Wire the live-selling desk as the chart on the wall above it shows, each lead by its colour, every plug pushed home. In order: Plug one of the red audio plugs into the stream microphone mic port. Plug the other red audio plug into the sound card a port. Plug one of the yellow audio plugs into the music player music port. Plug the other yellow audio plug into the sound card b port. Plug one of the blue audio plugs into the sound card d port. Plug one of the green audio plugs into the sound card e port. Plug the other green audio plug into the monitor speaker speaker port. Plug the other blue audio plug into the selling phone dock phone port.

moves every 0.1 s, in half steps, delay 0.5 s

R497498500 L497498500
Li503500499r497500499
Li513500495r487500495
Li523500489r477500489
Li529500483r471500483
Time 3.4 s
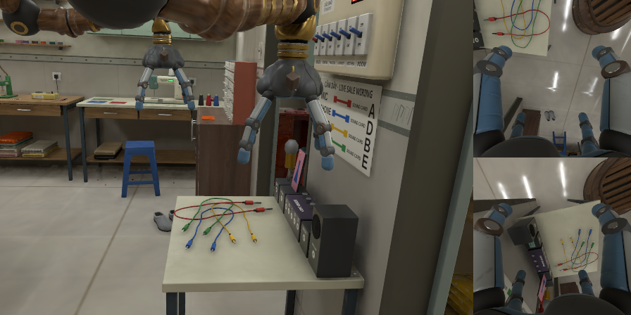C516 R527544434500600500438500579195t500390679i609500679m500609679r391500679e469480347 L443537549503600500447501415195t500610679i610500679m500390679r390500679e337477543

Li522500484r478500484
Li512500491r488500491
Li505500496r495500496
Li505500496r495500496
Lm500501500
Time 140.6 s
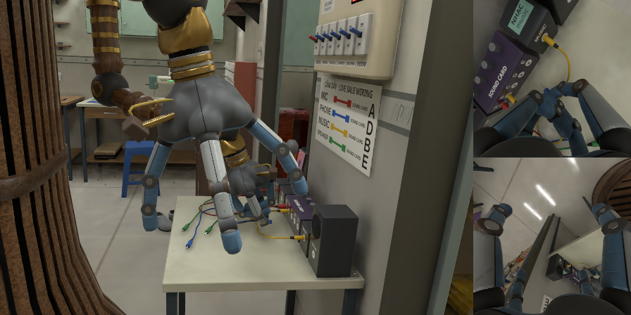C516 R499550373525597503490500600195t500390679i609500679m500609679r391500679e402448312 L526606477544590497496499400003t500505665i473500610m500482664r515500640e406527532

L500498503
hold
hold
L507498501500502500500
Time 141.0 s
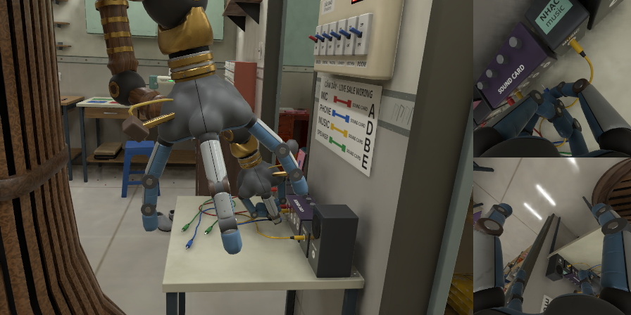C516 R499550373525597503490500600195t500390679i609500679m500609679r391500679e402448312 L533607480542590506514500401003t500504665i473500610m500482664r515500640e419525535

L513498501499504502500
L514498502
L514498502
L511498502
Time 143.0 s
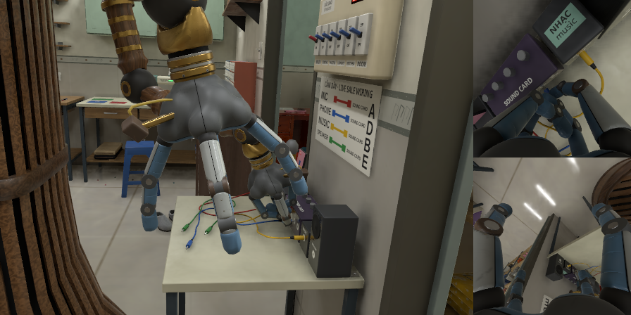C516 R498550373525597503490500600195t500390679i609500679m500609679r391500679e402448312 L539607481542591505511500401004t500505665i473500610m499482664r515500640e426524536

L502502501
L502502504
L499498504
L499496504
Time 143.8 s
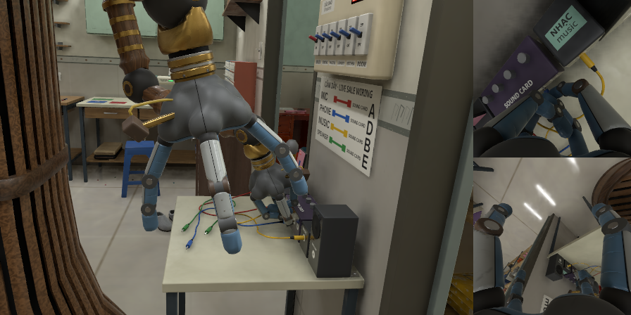C516 R498550373525597503490500600195t500390679i609500679m500609679r391500679e402448312 L540607480542591505512500401003t500504665i473500610m498482664r515500640e427524536

Lt500510502m503488507
Lt500510502m502491506
Lt500510502m500499503
Lt500510502m499504502
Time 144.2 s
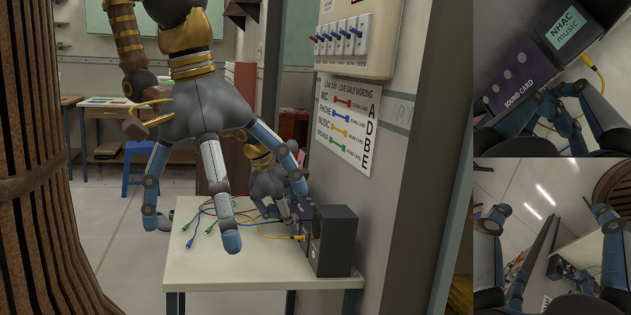C516 R499550373525597503490500600195t500390679i609500679m500609679r391500679e402448312 L540607480542591505512500401003t500504664i473500610m498482664r515500640e427524536

Lt500510501m499505501
Lt500510501m500503502
Lt500506500m500500503
Lt500502499
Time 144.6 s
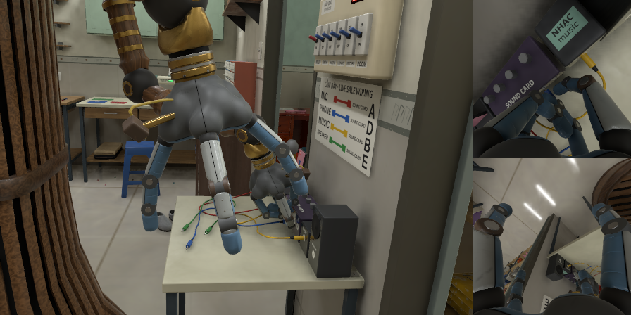C516 R499550373525597503490500600195t500390679i609500679m500609679r391500679e402448312 L540607481542591505512500401028t500518667i473500610m501471669r515500640e427524536

Lt500500498m500498503
Lt500499498m500497503
L496498502t500498497m500497503
L493498502501500496500m500496503
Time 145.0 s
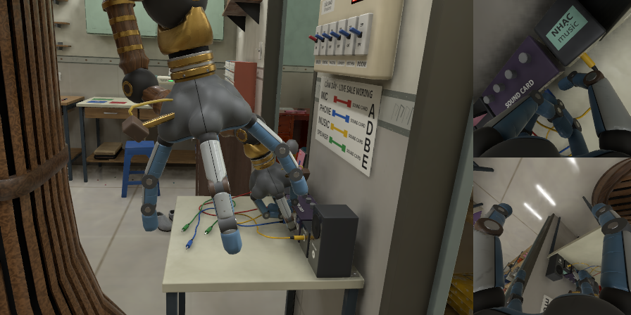C516 R499550373525597503490500600195t500390679i609500679m500609679r391500679e402448312 L540607481542591505512500401037t500532668i473500610m500475672r515500640e427524536

L492500501502500489500t500498498m500496503
L487500499501502480500
L483500501503502476500
L479500503502502473500
L480500501504502471500
L484500500503502476500
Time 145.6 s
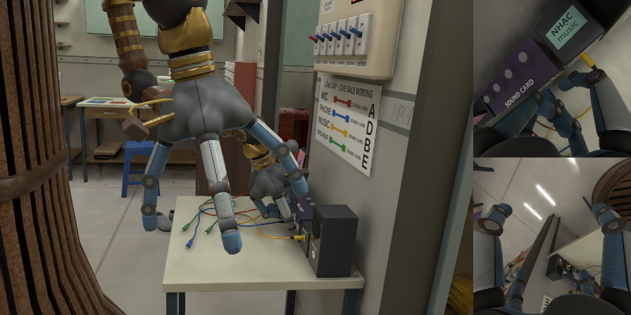C516 R499550373525597503490500600195t500390679i609500679m500609679r391500679e402448312 L540607481544590505512500401040t500530664i473500610m500470677r515500640e424525536

L489500501500500484500t500501501
L493500502501500493500
Lt500501501
Lt500501501
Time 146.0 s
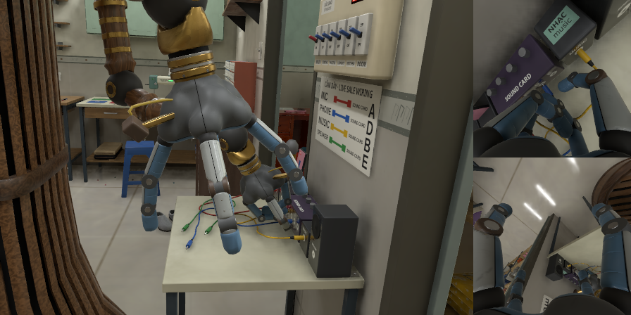C516 R498550373525597503490500600195t500390679i609500679m500609679r391500679e402447312 L537607481559581506510500401041t500529664i473500610m500468679r515500640e409526533

Lt500501501
Lt500500502
Lt500500502
Lt500501502
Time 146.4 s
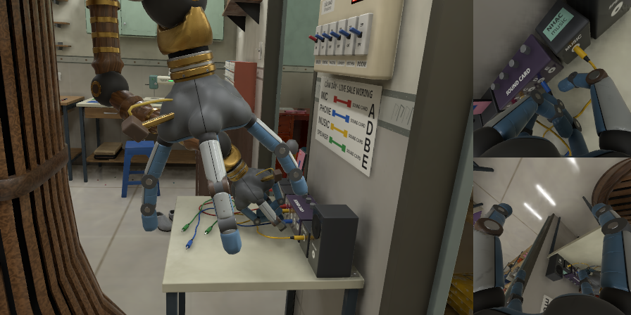C516 R499550373525597503490500600195t500390679i609500679m500609679r391500679e402448312 L535607480566575506510500400042t500529665i473500610m500468679r515500640e405527532

Lt500501502
Lt500501502
Lt500501502
Lt500502502
Lt500502502
Lt500502502
Lt500502503
Lt500503503
Lt500503503
hold
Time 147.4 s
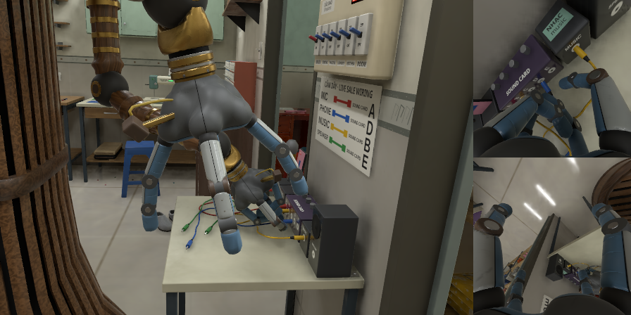C516 R499550373525597503490500600195t500390679i609500679m500609679r391500679e402448312 L535607480566575506510500400046t500533671i473500610m500468679r515500640e405527532

Lt500490502m500507500
Lt500495505m500508499
Lt500494505m500514494
Lt500492502m500514493
Lt500487499m500514493
Lt500484496m500513492
Lt500482493m500513491
Lt500481491m500512491
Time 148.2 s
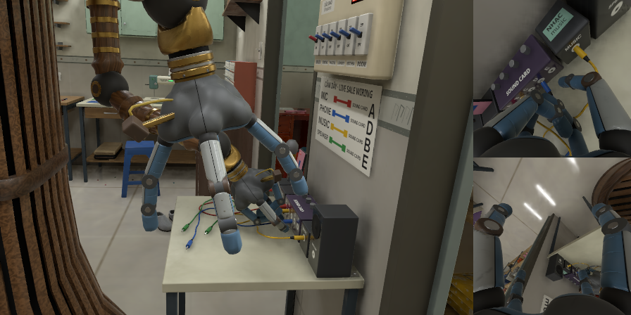C516 R499550373525597503490500600195t500390679i609500679m500609679r391500679e402448312 L535607480566575506510500400035t500531680i473500610m500476677r515500640e405527532

Lt500481489m500512491
Lt500479487
Lt500481488m500514490
Lt500484489m500516489
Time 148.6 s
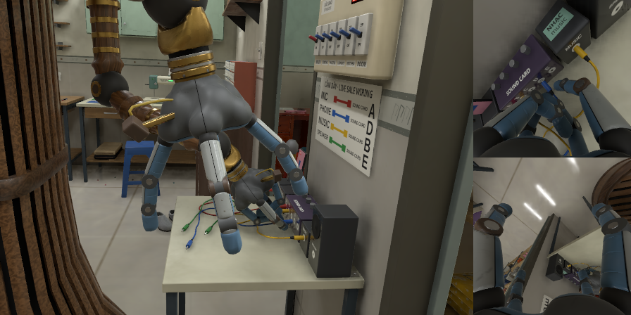C516 R499550373525597503490500600195t500390679i609500679m500609679r391500679e402448312 L536607481566575507510500400004t500512677i473500610m500489670r515500640e405527532

Lm500517488
hold
L505498504
L512496505
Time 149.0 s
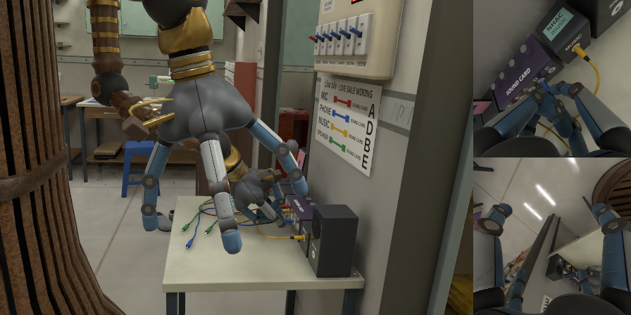C516 R499550373525597503490500600195t500390679i609500679m500609679r391500679e402448312 L535607480566575507510500400001t500506675i473500610m500486671r515500640e405527532

L518496507
L522496511
L523496510500500497500
L523494510
L516496506
